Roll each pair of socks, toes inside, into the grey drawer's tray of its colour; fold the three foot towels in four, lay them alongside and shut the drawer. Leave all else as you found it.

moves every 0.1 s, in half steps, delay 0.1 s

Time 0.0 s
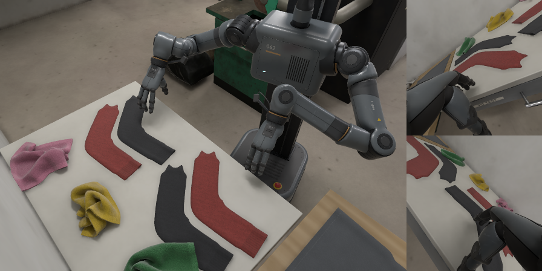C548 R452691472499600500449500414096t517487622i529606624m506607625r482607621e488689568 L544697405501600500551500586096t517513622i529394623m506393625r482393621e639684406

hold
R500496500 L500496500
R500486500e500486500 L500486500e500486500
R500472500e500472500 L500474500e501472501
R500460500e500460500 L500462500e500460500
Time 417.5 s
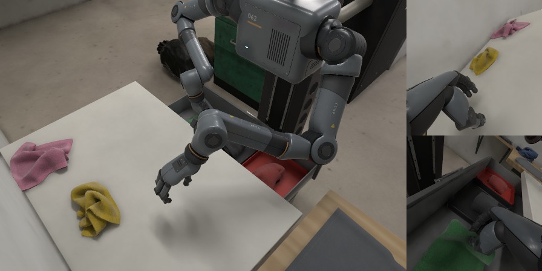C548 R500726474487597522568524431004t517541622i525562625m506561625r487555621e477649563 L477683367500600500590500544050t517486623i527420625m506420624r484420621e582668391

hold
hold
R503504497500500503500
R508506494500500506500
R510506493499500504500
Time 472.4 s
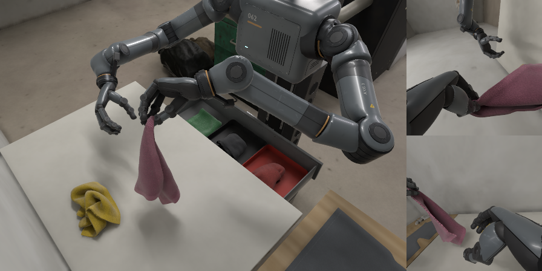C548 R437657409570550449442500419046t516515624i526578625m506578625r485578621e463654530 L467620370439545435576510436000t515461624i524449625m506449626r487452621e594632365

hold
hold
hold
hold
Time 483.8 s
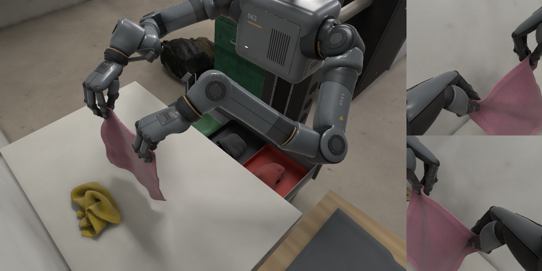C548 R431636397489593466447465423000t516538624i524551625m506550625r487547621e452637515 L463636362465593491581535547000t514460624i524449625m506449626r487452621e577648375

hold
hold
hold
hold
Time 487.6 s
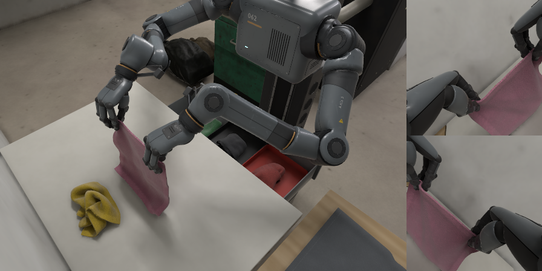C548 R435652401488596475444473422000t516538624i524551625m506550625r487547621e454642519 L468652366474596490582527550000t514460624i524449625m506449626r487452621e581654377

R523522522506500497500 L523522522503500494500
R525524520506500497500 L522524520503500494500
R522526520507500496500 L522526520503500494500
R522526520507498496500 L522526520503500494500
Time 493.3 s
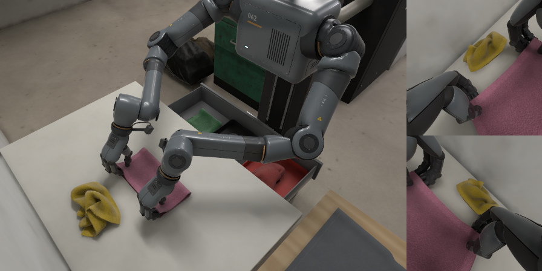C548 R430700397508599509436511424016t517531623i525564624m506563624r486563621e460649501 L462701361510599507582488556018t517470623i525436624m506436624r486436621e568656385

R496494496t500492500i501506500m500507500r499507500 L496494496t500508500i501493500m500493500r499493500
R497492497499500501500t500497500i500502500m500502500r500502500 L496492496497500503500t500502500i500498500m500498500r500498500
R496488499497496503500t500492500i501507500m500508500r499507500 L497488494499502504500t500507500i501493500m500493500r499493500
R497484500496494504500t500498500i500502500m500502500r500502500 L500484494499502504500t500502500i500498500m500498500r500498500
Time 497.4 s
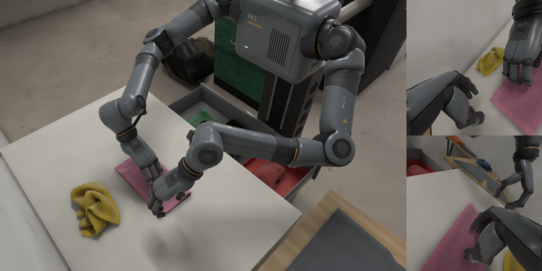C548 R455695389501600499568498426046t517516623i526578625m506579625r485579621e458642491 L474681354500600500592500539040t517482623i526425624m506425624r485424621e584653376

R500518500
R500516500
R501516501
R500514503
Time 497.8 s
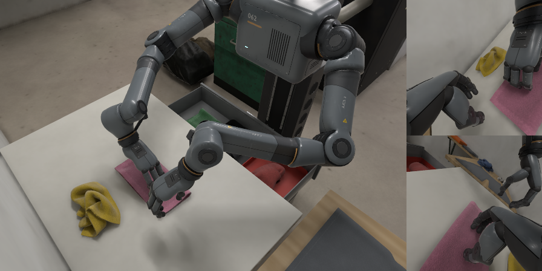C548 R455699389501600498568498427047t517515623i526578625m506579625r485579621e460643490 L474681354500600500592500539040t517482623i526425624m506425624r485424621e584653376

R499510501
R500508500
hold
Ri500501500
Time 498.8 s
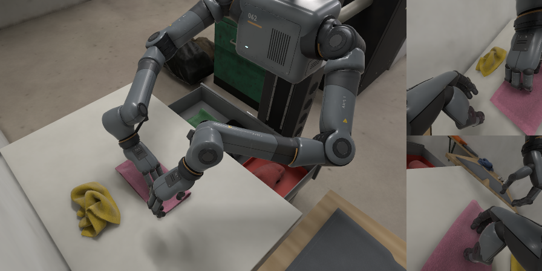C548 R455701389501600498568498427041t517519623i526576624m506578624r485575621e460644490 L474681354500600500592500539040t517482623i526425624m506425624r485424621e584653376

Rt502520494i499487497m500491499r501494500
Rt500504500i500494499r501493500
R499502501t500499502i500496500
Rt499492503i500501501m500500501r500500499
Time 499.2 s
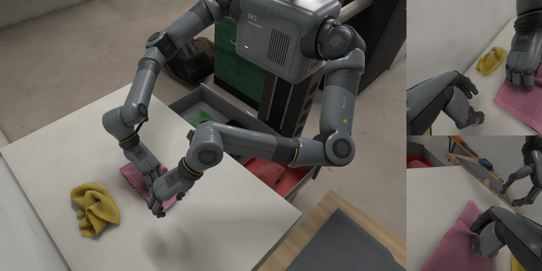C548 R455701389501600498568498427007t518542618i525564622m506568623r485569621e460644490 L474681354500600500592500539040t517482623i526425624m506425624r485424621e584653376

Rt499484504i501506501m500503501r500504500
Rt499483504i501508502m500504502r500505500
Rt499484503i501508502m500505502
Rt499487502i501507502
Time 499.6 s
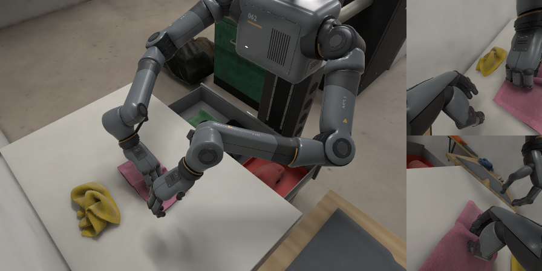C548 R455701389501600498568498427022t517530622i525567624m506569624r485570621e460644490 L474681354500600500592500539040t517482623i526425624m506425624r485424621e584653376

Rt499490501m500503501
Ri500504500
Rt500501500i500499500m500499500r500498500
Rt500507499i500496499r500495500
Rt501516497i499491498m500496499r501493500
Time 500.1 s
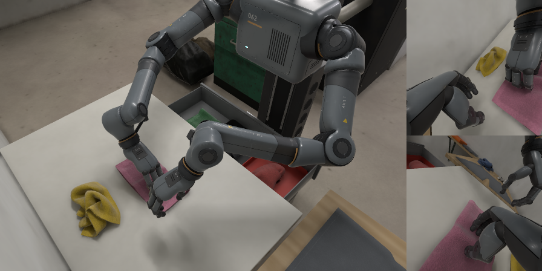C548 R455701389501600498568498427034t517521624i526571625m506571625r485571621e460644490 L474681354500600500592500539040t517482623i526425624m506425624r485424621e584653376

Rt502525494i499486497m500493498
Rt503528490i499484495m500491497
Rt503522491i499486496m500492498r500497500
Rt502517493i499487496m500492498r500497500
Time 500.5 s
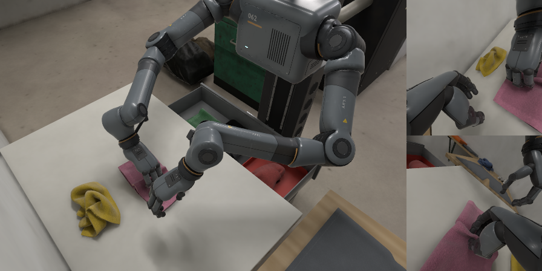C548 R455701389501600498568498427008t518540620i525562623m506566623r486564621e460644490 L474681354500600500592500539040t517482623i526425624m506425624r485424621e584653376

Rr500497500
Rt502517493i499486496m500492498r500497500
Rt502518492i499485495m500492498r500497500
Rt502519491i499484494m500491497r500497500
Rt503520491i499484494m500491497r500497500
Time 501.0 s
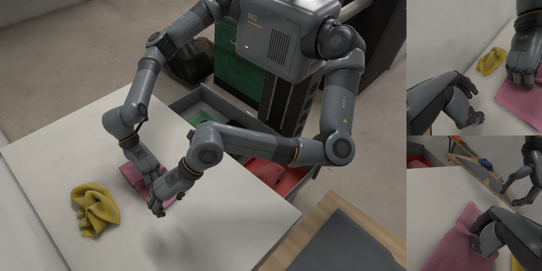C548 R455701389501600498568498427004t518541620i525561624m506563624r486560621e460644490 L474681354500600500592500539040t517482623i526425624m506425624r485424621e584653376

Rm500491497
Ri499483494m500491497
Rt503520491r500499500
Rt503521491m500490497r500499500
Rt503521490i499483493m500490496r500498500
Rt503522490i499482493
Rm500489496r500498500
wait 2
Ri498481493
Rt503523489r500499500
hold
Rm500489495r500498499
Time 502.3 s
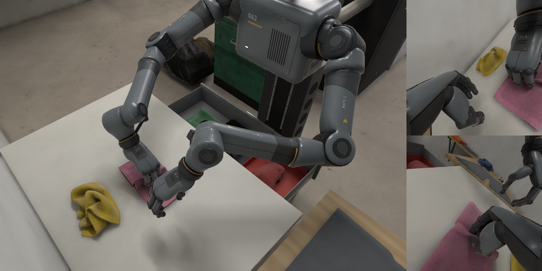C548 R455701389501600498568498427003t518541621i525559625m506562625r487555622e460644490 L474681354500600500592500539040t517482623i526425624m506425624r485424621e584653376

R499502501t503524489
R499496501
R499486501r500499500
R500476500i498481492m500488495
R500470500
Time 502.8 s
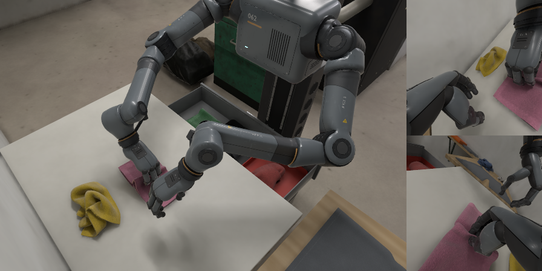C548 R455699389501600498568498427003t518542621i525560625m506562625r487554621e460644490 L474681354500600500592500539040t517482623i526425624m506425624r485424621e584653376

R500468500i498480492
R500466500r500499500
R500468500t503524488
R500472500
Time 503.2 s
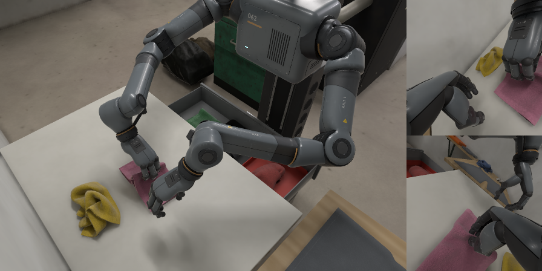C548 R455692389501600498568498427003t518541621i525559625m506561625r487553621e458642491 L474681354500600500592500539040t517482623i526425624m506425624r485424621e584653376

R500480500
R500486500501500499500
hold
hold
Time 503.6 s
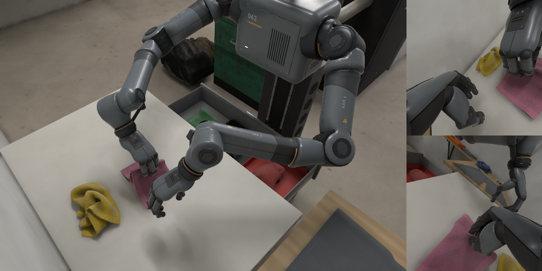C548 R455688389501600499568498427003t518541621i525559625m506561625r487553621e457640491 L474681354500600500592500539040t517482623i526425624m506425624r485424621e584653376

hold
R500492500
R501480501
R500470503
R500464503501498501500e490478505
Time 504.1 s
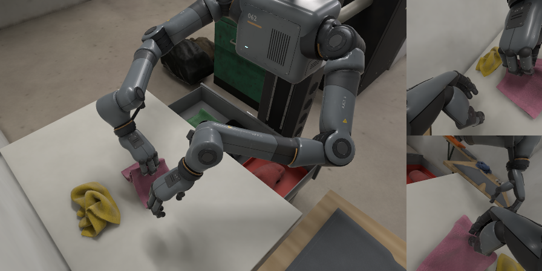C548 R455686389501600499568498427003t518541621i525559625m506561625r487553621e457639491 L474681354500600500592500539040t517482623i526425624m506425624r485424621e584653376

R500460503
R502458504
R502460507500498500500
R499460507
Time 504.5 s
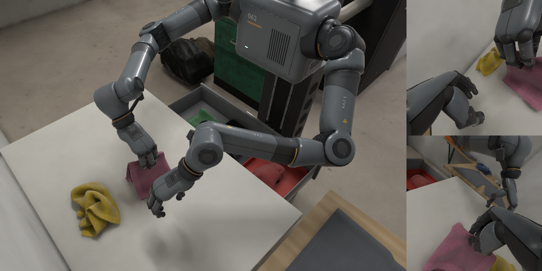C548 R455678390501600500569499427003t518541621i525559625m506561625r487553621e455635492 L474681354500600500592500539040t517482623i526425624m506425624r485424621e584653376

R500466508501498501500
R502476510
R500484511
R501490517
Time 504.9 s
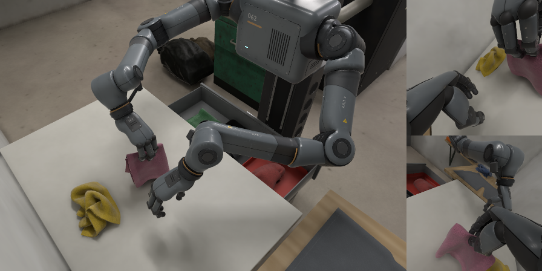C548 R455671392500600500570500428003t518541621i525559625m506561625r487553621e454633493 L474681354500600500592500539040t517482623i526425624m506425624r485424621e584653376

R499494527
R499496540t503525488
R498496552501498499500
R498496564
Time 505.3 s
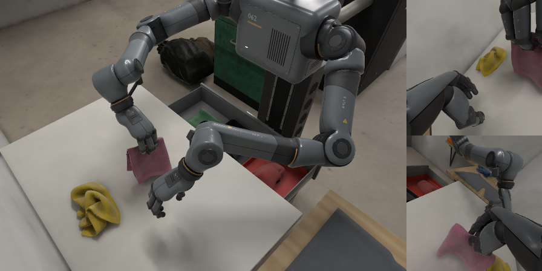C548 R455669398500600500570500428003t518541621i525559625m506561625r487553621e452633499 L474681354500600500592500539040t517482623i526425624m506425624r485424621e584653376

R497496574m500488495
R494496582501500499500
R495496591
R495496596503498497500r500499500e502484589
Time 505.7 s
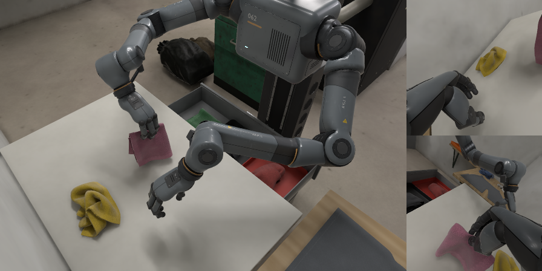C548 R454669413500600500570500429002t518542621i525560625m506561626r487553621e451634514 L474681354500600500592500539040t517482623i526425624m506425624r485424621e584653376

R496496601e507478595
R496496603e515476596
R497498606503500497500e520466596
R497498609
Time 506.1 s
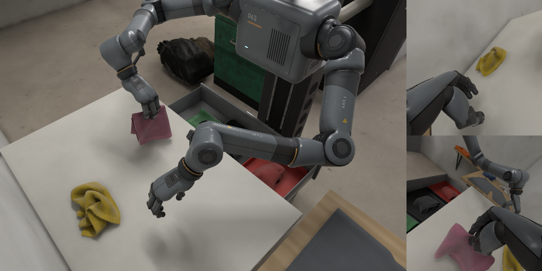C548 R453668435501600501571500429002t518542621i525560625m506561626r487552621e452630535 L474681354500600500592500539040t517482623i526425624m506425624r485424621e584653376

R498498608503500497500
R498498605503500497500
R499498603503498497500
R501500599503500497500
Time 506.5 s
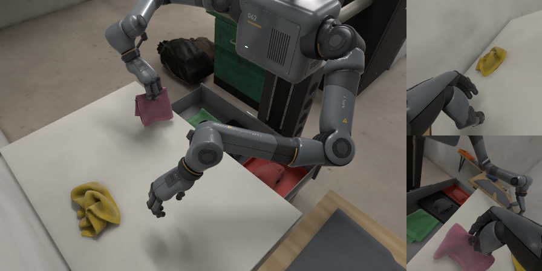C548 R453668458502600502571500429002t518542621i525560625m506561626r487552621e460618556 L474681354500600500592500539040t517482623i526425624m506425624r485424621e584653376

R503500585503500497500
R505498571e540370507
R507500566503498497500e541338470
R510502575506500497500e547354459
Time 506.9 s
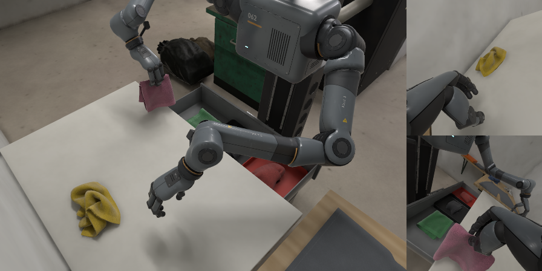C548 R454668477504600503571500430002t518542621i525560625m506561626r487552621e470594564 L474681354500600500592500539040t517482623i526425624m506425624r485424621e584653376

R507500572e546408477
R503498544e525464496
hold
hold
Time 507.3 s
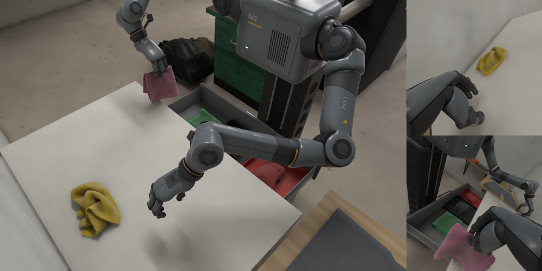C548 R456668489505600505571500430002t518542621i525560625m506561626r487552621e478572558 L474681354500600500592500539040t517482623i526425624m506425624r485424621e584653376

hold
R501500499
R505502521e511490502
R512508560501500499500e529478508
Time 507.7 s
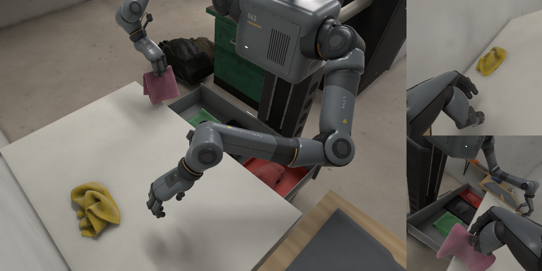C548 R455668489505600505571500430002t518542621i525560625m506561626r487552621e477573559 L474681354500600500592500539040t517482623i526425624m506425624r485424621e584653376

R517512582503502497500e536478514
R518516580504502496500e533486517
R515518566e523496516
R512520549504500498500e515502514
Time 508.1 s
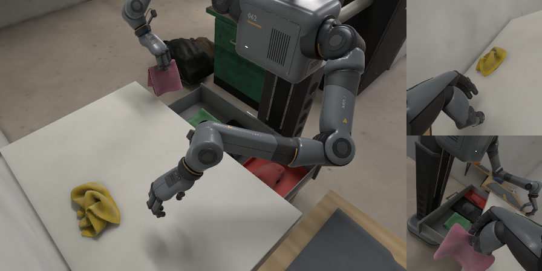C548 R458671504507600507570500429002t518542621i525560625m506561626r487552621e484569561 L474681354500600500592500539040t517482623i526425624m506425624r485424621e584653376

R508526532504500498500e502512513
R506534522503500497500e489520509 L500500500
R505544515503498497500
R505554513
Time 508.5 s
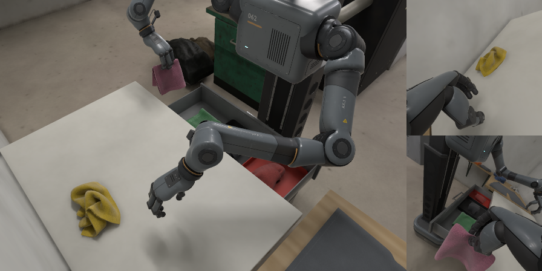C548 R460677512509599508570500429002t518542621i525560625m506561626r487552621e485571564 L474681354500600500592500539040t517482623i526425624m506425624r485424621e584653376

R505556510503500500500
R504556507501500499500
R503550506501500499500
R502542504
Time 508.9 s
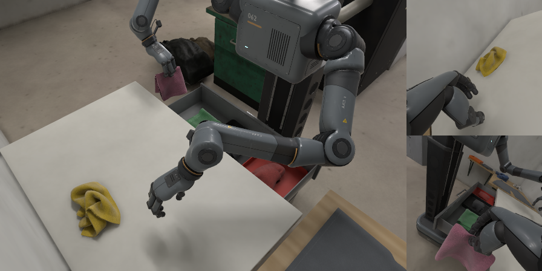C548 R461689515511599510570500429002t518542621i525560625m506561626r487552621e479577565 L474681354500600500592500539040t517482623i526425624m506425624r485424621e584653376

R504530498
R508520491501500501500
R515514484
R522512474503500503500
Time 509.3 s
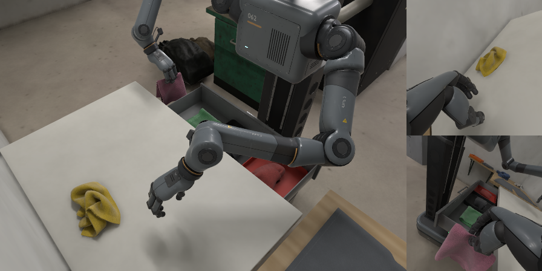C548 R462696514511599511570500429002t518542621i525560625m506561626r487552621e475582565 L474681354500600500592500539040t517482623i526425624m506425624r485424621e584653376

R526510469
R529508466502500504500i498479492
R530508465502500504500
R530510465503500503500
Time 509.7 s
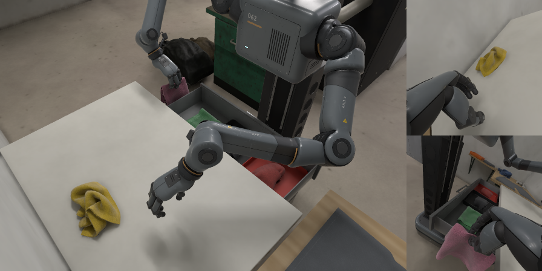C548 R467699508509599513570503429002t518542621i525559625m506561626r487552621e474585565 L474681354500600500592500539040t517482623i526425624m506425624r485424621e584653376

R530512468503500503500t503526488i498479491m500487495
R530516468
R531518466503500503500t503526487m500487494r500499500
R530518465t503527487
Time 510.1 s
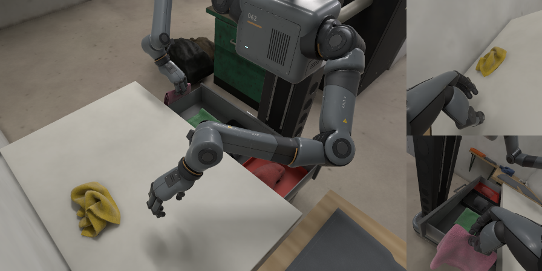C548 R473702501507599515570506429002t518541622i525559626m506561626r487552621e472589565 L474681354500600500592500539040t517482623i526425624m506425624r485424621e584653376

R530518465502500504500
R530518468
R526516472501500501500
R520514478501500501500
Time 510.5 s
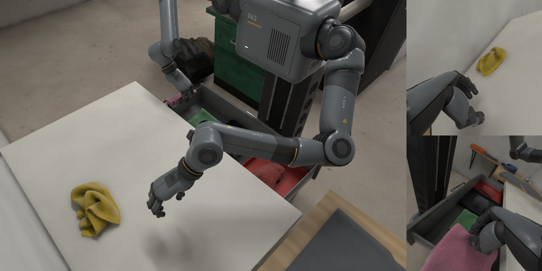C548 R480706494504598517570509429002t518542622i525559626m506561626r487551621e469597565 L474681354500600500592500539040t517482623i526425624m506425624r485424621e584653376

R514510485i498478491
hold
hold
Rm500486494r500499500
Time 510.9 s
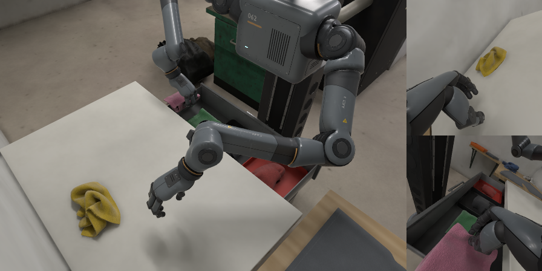C548 R482708491504598518570510429002t518542622i525559626m506561626r487551621e467602565 L474681354500600500592500539040t517482623i526425624m506425624r485424621e584653376

hold
hold
hold
R510502490501500501500
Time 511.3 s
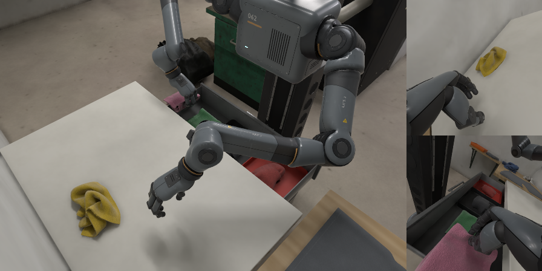C548 R482708491504598517570510429002t518541622i525559626m506560626r487551621e467602565 L474681354500600500592500539040t517482623i526425624m506425624r485424621e584653376

R519508480503500503500
R526512472504498504500e499560507
R530514468506498505500e509586514 Le500500500
R533516468506500505500e516600515
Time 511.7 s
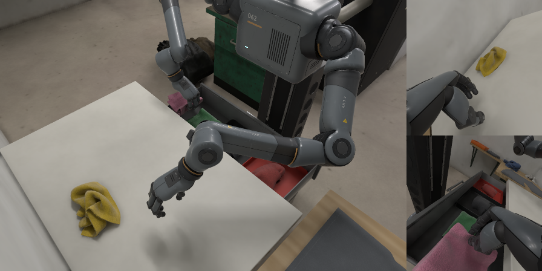C548 R486710487502598519570513430002t518541622i525559626m506560626r487550621e467609565 L474681354500600500592500539040t517482623i526425624m506425624r485424621e584653376

R531516466504500507500e513590504
R529516469504500507500
R526516472503500506500
R520516478502500504500
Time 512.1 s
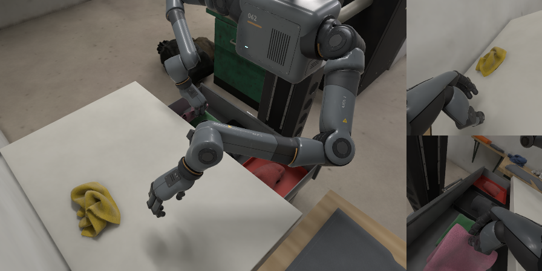C548 R492713480498597524569519430002t518541622i525559626m506560626r487550621e469628565 L474681354500600500592500539040t517482623i526425624m506425624r485424621e584653376

R515516484
R512516490499500504500
R511516491497498506500
R510518493497498506500
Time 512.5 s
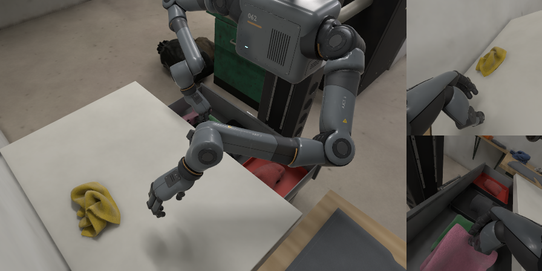C548 R495717477495597524568521430002t517541622i524558626m506560626r487550621e470636563 L474681354500600500592500539040t517482623i526425624m506425624r485424621e584653376

R507520496499498507500
R504520498497498509500
R503518500497498509500
R503510500
